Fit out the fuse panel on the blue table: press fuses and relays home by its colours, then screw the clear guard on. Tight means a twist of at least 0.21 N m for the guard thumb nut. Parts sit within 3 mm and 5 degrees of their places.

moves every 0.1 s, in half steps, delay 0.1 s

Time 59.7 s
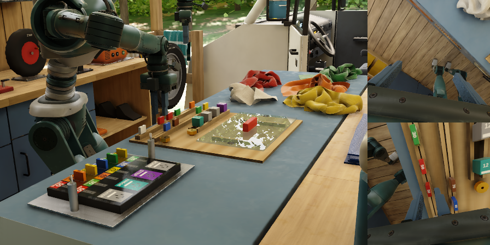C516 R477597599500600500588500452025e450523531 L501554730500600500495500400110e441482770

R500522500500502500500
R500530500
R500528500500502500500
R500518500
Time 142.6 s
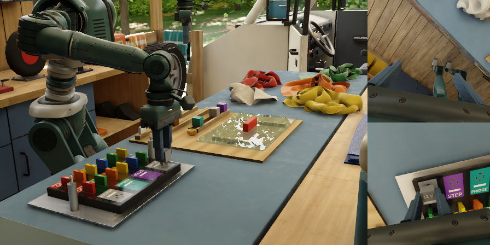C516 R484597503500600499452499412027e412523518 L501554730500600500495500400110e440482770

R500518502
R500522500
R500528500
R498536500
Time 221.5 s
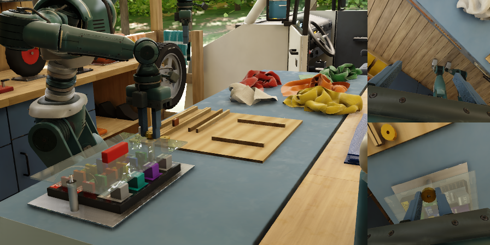C516 R475592525500600500576501436028e402520518 L501554730500600500495500400110e440483770

R502500502500614500500
R502500502500614500500
R502500500498614500500
R502500500498614500500
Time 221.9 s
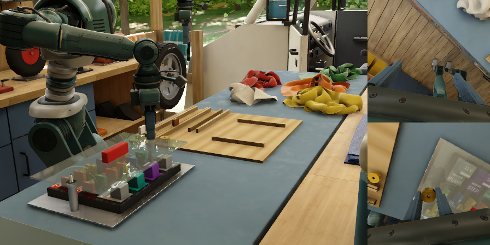C516 R475592525500600500505500400028e402520518 L501554730500600500495500400110e440483770

R502500500500614500500
R502500500500616500500
R502502500498616500500e500508500 Le500500502
R502502500498614500500
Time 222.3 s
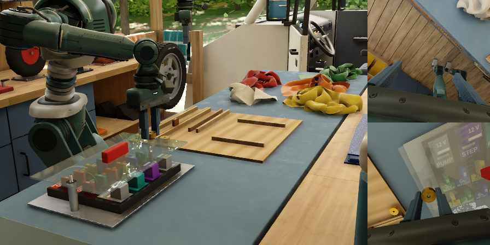C516 R475592525500600501430500428028e402520518 L501555730500600500495500400110e440483770

R502502500498616500500
R502502500498616500500
R502502500498614500500
R502502500500614500500
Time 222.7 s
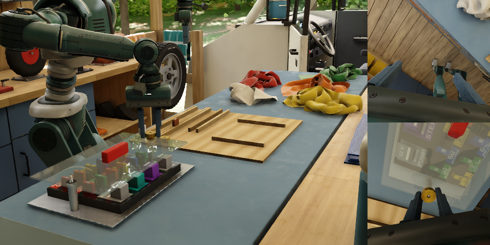C516 R475592525500600500400500502028e402520518 L501555730500600500495500400110e441483770

R502502500500614500500
R502502500500614500500
R502502500500616500500
R500502500500590500500
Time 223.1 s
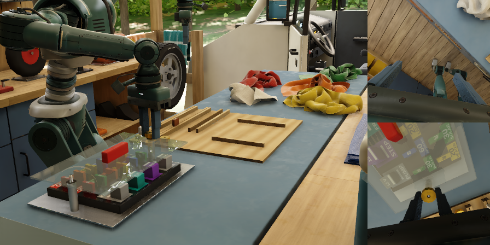C516 R475592525500600500434500575028e402520518 L501555730500600500495500400110e441483770

R500502500500546500500
hold
R500502500500502500500
hold
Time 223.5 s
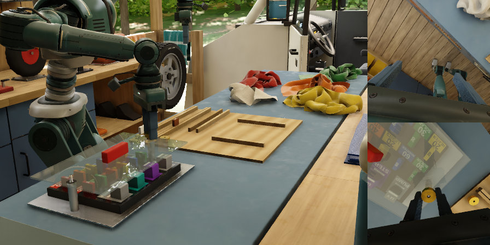C516 R475592525500600500460500592028e402520518 L501555730500600500495500400110e441483770

hold
R500502500500500500510
R500502500500500500508
hold
hold
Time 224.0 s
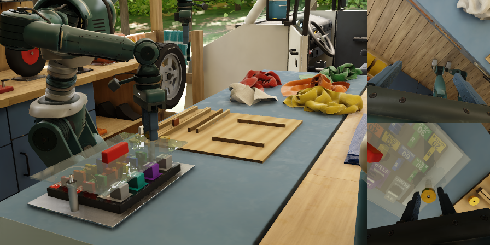C516 R475592525500600500460500592036e402520518 L502555730500600500495500400110e441483770

R500498500500476500500
R502498500500432500500
R500500500500400500500
R500500500500388500500
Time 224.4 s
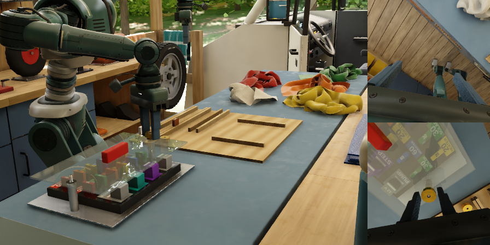C516 R475592525500600500434500575036e402520518 L501555730500600500495500400110e441483770

R500500500500386500500
R500500500500386500500
R500500500500388500500
R500500500500388500500
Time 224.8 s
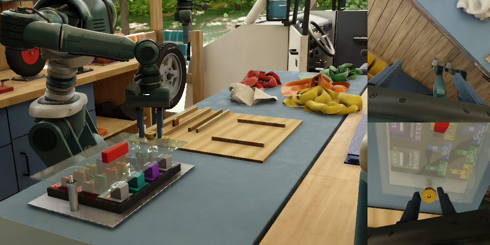C516 R475592525500600500400500503036e402520518 L502555730500600500495500400110e441483770

R500500500500388500500
R500500500500386500500
R500500500500386500500
R500500500500386500500
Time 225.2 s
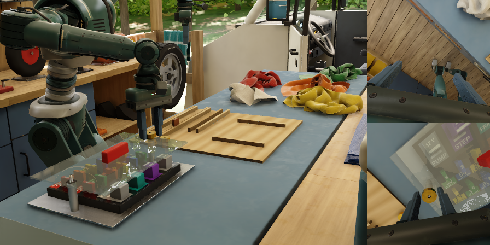C516 R475592525500600500429500430036e402520518 L502555730500600500495500400110e441483770

R500500500500386500500
R500500500500386500500
R500500500500388500500
R500500500500388500500
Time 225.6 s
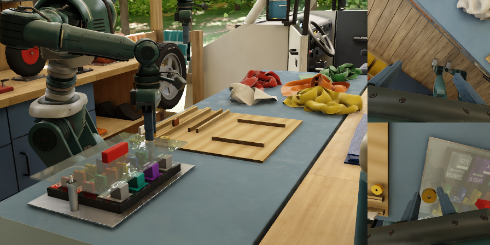C516 R475592525500600500503500400036e402519518 L501555730500600500495500400110e441483770

R500500500500388502500
R500500500500386502500
R500500500502410500500
R500500500502454500500
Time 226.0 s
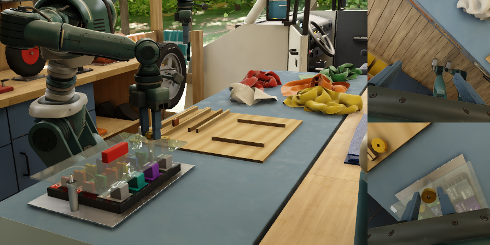C516 R475592525499600500574500432036e403519518 L502555730500600500495500400110e441483770

hold
hold
R500500500500500500493
hold
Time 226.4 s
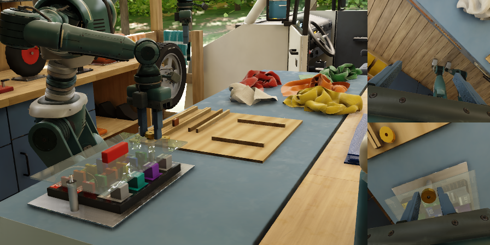C516 R475592525499600500581501441036e403519518 L502555730500600500495500400110e441483770

R500500500500500500493
hold
R500500498500502500493
hold
R500500498498524500500
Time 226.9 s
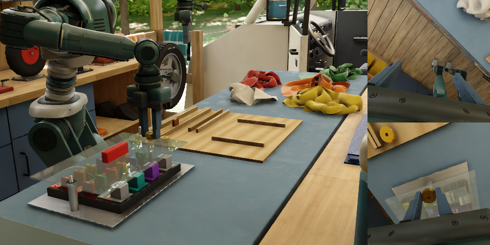C516 R475592525499600501581501441029e403519518 L501555730500600500495500400110e441483770

R500500498498568500500e500506498
R500500498498602500500
R500500500498612500500
R500500500498614500500
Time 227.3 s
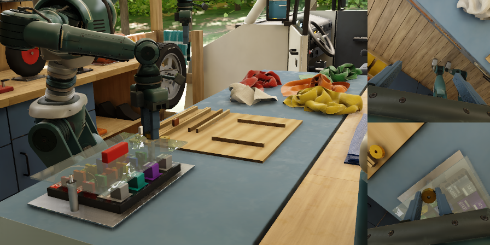C516 R475592525499600500550501413028e402520518 L501555730500600500495500400110e440484770

R500500500498614500500
R500500500498614500500
R500500500498614500500
R500500500498614500500
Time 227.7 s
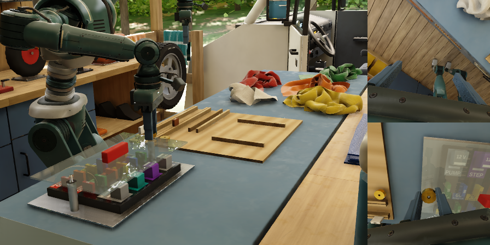C516 R475592525499600501471500404028e403520518 L502554730500600500495500400110e440484770

R500500500498614500500
R500500502498614500500
R500500502498614500500
R500500502500614500500
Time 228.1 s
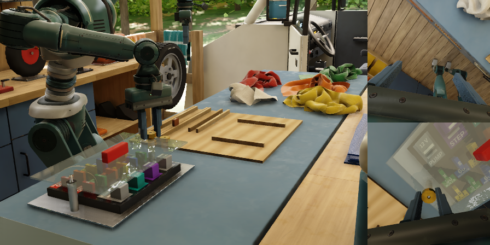C516 R475592525500600500410500456028e402519518 L501554730500600500495500400110e440484770

R500500502500616500500
R500500502500592500500
R502500502500548500504
R502500500500516500504
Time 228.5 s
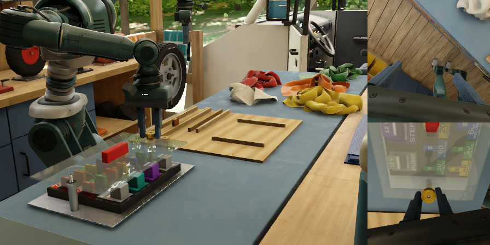C516 R475592525500600500404500529030e402519518 L501555730500600500495500400110e440484770

hold
hold
hold
hold
R502500500500502500513
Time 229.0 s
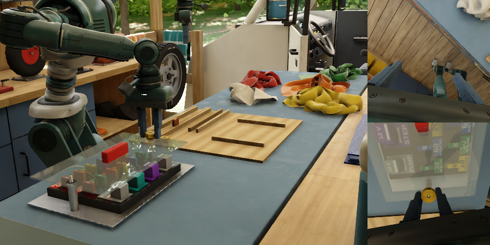C516 R475592525500600500406500535029e402519518 L501555730500600500495500400110e440484770

hold
hold
hold
R498492500500498500500
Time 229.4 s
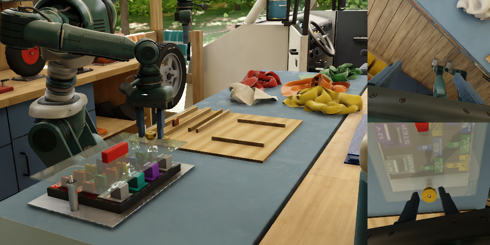C516 R476592525500600500407500536042e403519518 L502555730500600500495500400110e440484770

R498476500500496500500
R502468512500490500500
R506476531500480500500
R511490551500470500500
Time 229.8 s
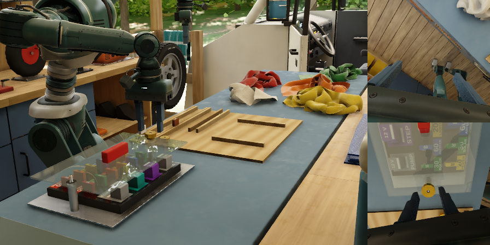C516 R476587527500600500405500531042e402519518 L501554730500600500495500400110e440484770

R513502559500466500500
R513512561500464500500
R513518561500464500500
R513522561500464500500
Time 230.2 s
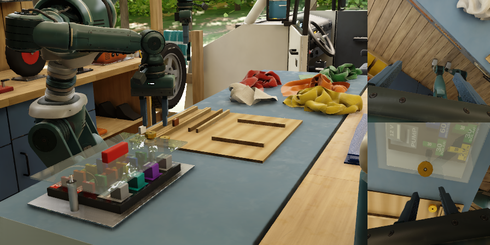C516 R478588539500600500400500507042e406521518 L501555730500600500495500400110e440484770

R513524559500464500500
R510528557500464500500
R510530557500464500500
R512532553500464500500
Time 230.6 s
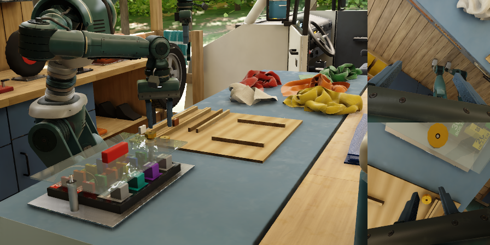C516 R480593551500600500402500481042e413526518 L502555730500600500495500400110e440484770

R511534549500466500500
R509534537500472500500
R504530524500480500500
R502520510500488500500
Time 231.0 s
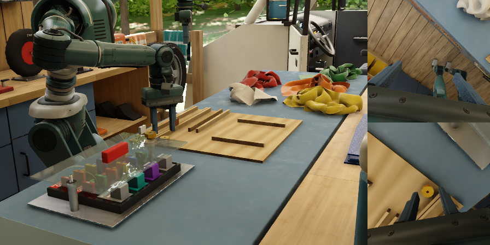C516 R482600561500600500409500459042e420532519 L502555730500600500495500400110e440484770

R501508504500494500500
hold
R500500500
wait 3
R500500498
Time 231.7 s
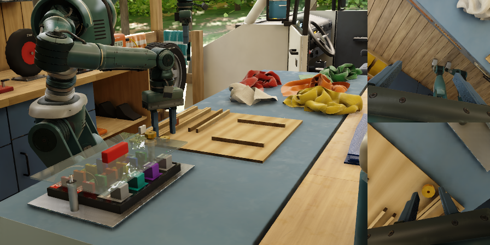C516 R482602562500600500411500455042e421534520 L502555730500600500495500400110e440484770

hold
hold
hold
R500508502502500502500
R500518502503498504500
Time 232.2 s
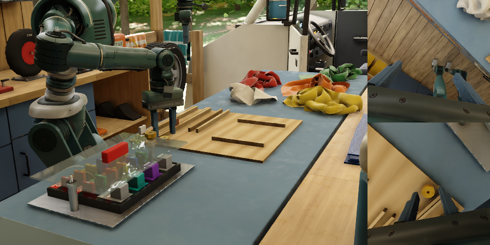C516 R482602561500600500411500455042e421534520 L501555730500600500495500400110e440484770

R500524502
R502524502
R502516500
R500506500
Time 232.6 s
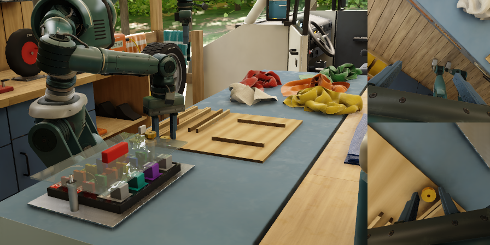C516 R482607562498600501411499455042e422535520 L501555730500600500495500400110e440484770

hold
R500500500500500500493
hold
R500500500500500500493
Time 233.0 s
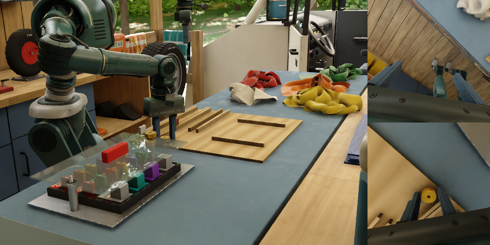C516 R482607562498600501411499455035e422536520 L501555730500600500495500400110e440484770

hold
R500500500500500500493
hold
R500500500
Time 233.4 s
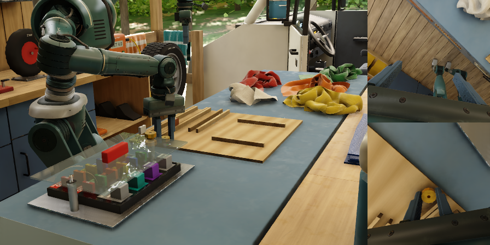C516 R482607562498600501411499455029e422536520 L501555730500600500495500400110e440484770

hold
R500494500500500500493
R500476498500498500504
R497456494500494500500
R487438474500484500500
R477430451500476500500
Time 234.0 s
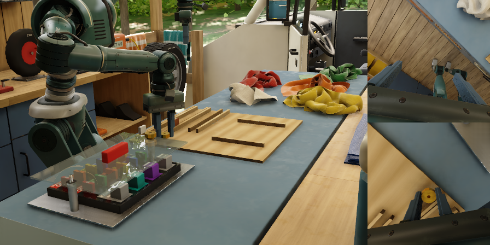C516 R482603561498600501412499453028e421534520 L502555730500600500495500400110e440484770

R469434428500472500500
R463446417502472500500
R459456408502472500500
R456464406500472500500
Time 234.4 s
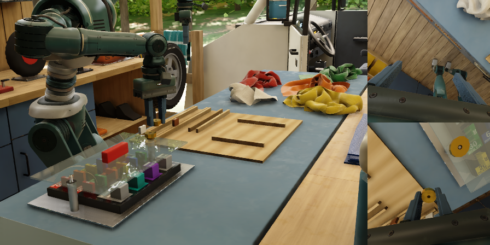C516 R476589548499600501422500437028e409523518 L502555730500600500495500400110e440484770

R456470404500470500500e434460508
R456474402500470500500
R455478400500470500500
R453482401500470500500
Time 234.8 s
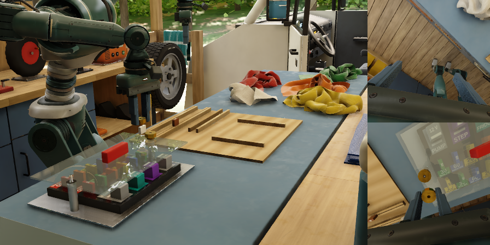C516 R468583527499600501437500423028e394514519 L501555730500600500495500400110e440484770

R456486402500470500500
R456488402500470500500
R455490400500470500500
R455492400500470498500
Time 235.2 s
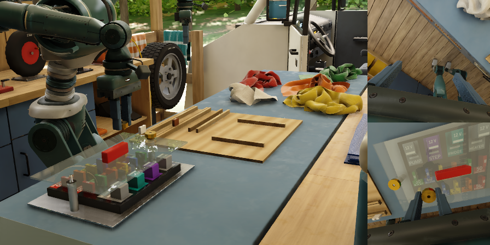C516 R459580506499600501454501411028e387509521 L501555730500600500495500400110e440484770

R455496400498470498500e490506502
R455500400498470500500
R455504400500470500500
R456508402500470500500
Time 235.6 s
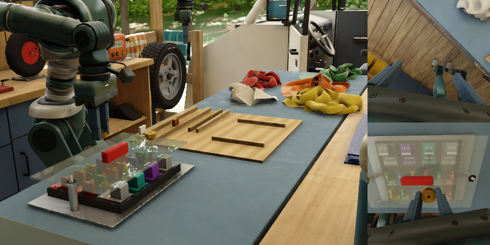C516 R450579485499600501474501403028e386509521 L501554730500600500495500400110e440484770

R458516406500472498500
R462524413498474498500
R472530438498478500500
R485532462498484500500
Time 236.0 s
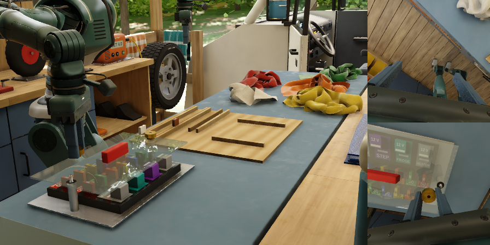C516 R441582465500600501494501400028e391513520 L501555730500600500495500400110e440484770

R495522485
hold
R500500500500498500500
hold
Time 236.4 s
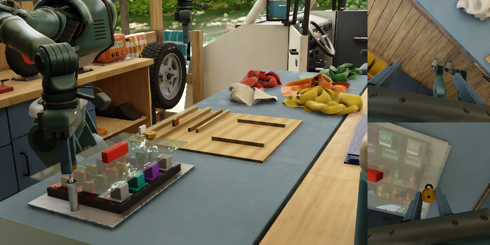C516 R439586460499600501501501400028e395515519 L502555730500600500495500400110e440484770

R500500500500500500500
hold
R502502498498500500500
R504506497
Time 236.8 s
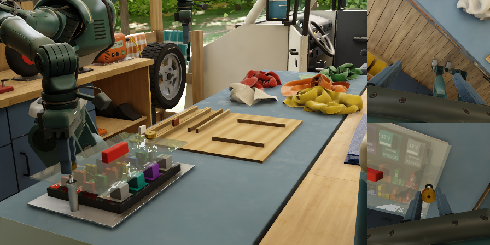C516 R439586460499600501501501400028e395515519 L502555730500600500495500400110e440484770

R504508499
R502508500
R500508500
R500510500
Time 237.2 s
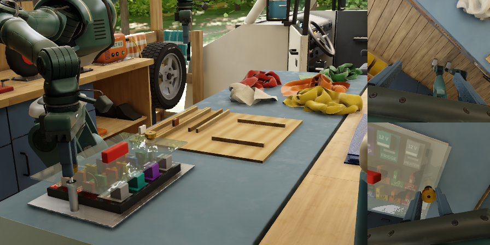C516 R439588460499600500501500400028e395516519 L502555730500600500495500400110e440484770

R500514500
R502518500500508500500
R500512500500542500500
R500504500498580500500
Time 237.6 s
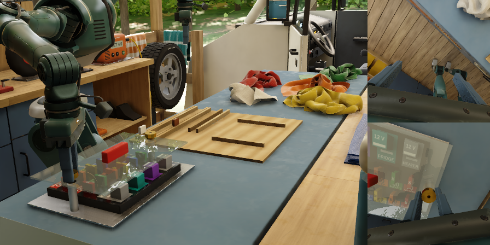C516 R439591460499600500496500400029e396516518 L501555730500600500495500400110e440484770

R500502498500600500500
R500502498500604500500
R500502498498604500500
R500500500500606500500e498504498
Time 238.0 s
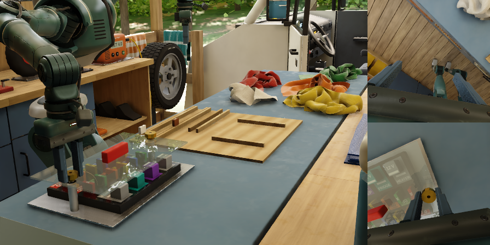C516 R439591460499600500432499426028e397516518 L501555730500600500495500400110e440484770

R500500500500606500500
R500500500500604500500
R500500500500604500500
R500500500500606502500
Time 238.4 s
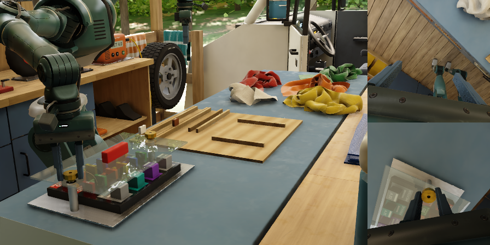C516 R439591460499600500400499493028e396516518 L501555730500600500495500400110e440484770

R500500500500606500500
R500500500500604500500
R500500500500604502500
R502500500500606500500
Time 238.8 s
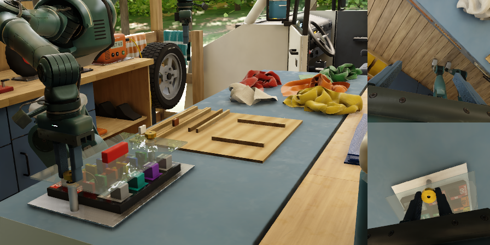C516 R439591460499600500422499563028e397515518 L502555730500600500495500400110e440484770

R502500500500606500500e500502500
R502500500500604500500
R502500500500604500500
R502500500500606500500
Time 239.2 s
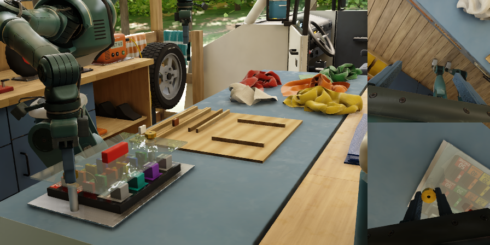C516 R439591460499600500487500599028e397515518 L501554730500600500495500400110e440484770

R502500498500606500500
R502500498500598500500
R502500498500564500500e500504500
hold
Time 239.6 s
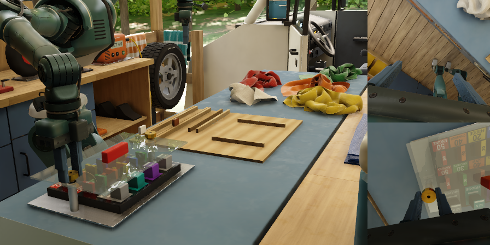C516 R439591460499600500555501584028e397514518 L501555730500600500495500400110e440484770

hold
hold
R502500498500500500510
R502500498500500500508
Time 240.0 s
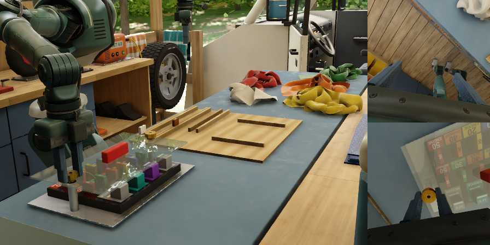C516 R439591460499600500559501581029e397515518 L501555730500600500495500400110e440484770

R500500500
hold
R500500500500474500500
R500500500500432500500
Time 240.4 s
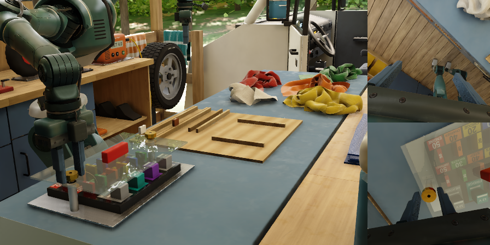C516 R439591460499600500558501582036e397515518 L501555730500600500495500400110e440484770

R500500500500398500500
R500500500500388500500
R500500500500386500500
R500500500500386500500
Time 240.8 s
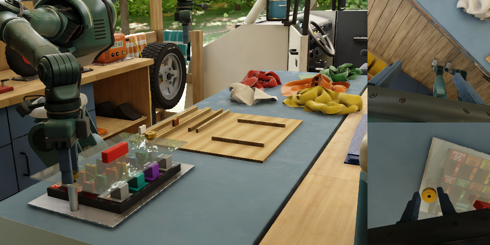C516 R439591460499600500491500600036e397515518 L501555730500600500495500400110e440484770

R500500500500386500500e496504501
R500500500500386500500
R500500500500384500500
R500500500500384500500
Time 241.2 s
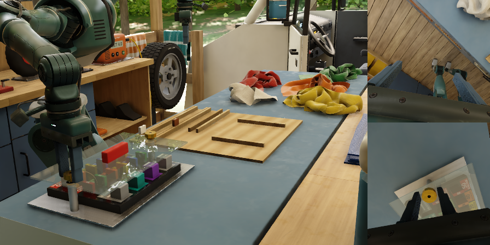C516 R439591460499600500421499561036e397515518 L501555730500600500495500400110e440484770

R500500500500386500500
R500500500500386500500
R500500500500386500500
R500500500500386500500e496510499
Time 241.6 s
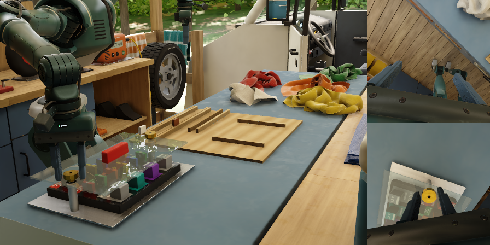C516 R439591460499600500401499483036e397515518 L502555730500600500495500400110e440484770

R500500500500386500500
R500500500500386500500
R498500500500386500500
R500500500500386500500
